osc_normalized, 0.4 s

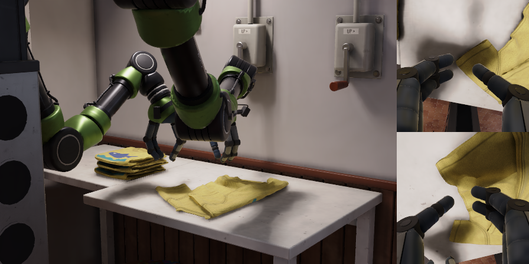R 660 92 83, -1 0 -100, -29 -96 1, 23, tips 0 -21 145, 12 19 146, -12 20 146. L 540 190 93, 1 0 -100, 19 -98 0, 25, tips 0 22 145, 12 -20 146, -12 -20 146. Base. Camera -561 -830 431, 76 62 -18, 63 -77 -1

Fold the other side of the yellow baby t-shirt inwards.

[0.095, 0.070, -0.009, 0.003, 0.005, -0.010, 0.65, 0.000, 0.000, 0.000, 0.000, 0.000, 0.000, 0.000, -0.009, -0.001, -0.054, -0.008, -0.024, 0.000, 0.001, -0.016, 0.60, 0.000, 0.000, 0.000, 0.000, 0.000, 0.000, 0.000, 0.000, 0.000, 0.000, 0.000, 0.000]
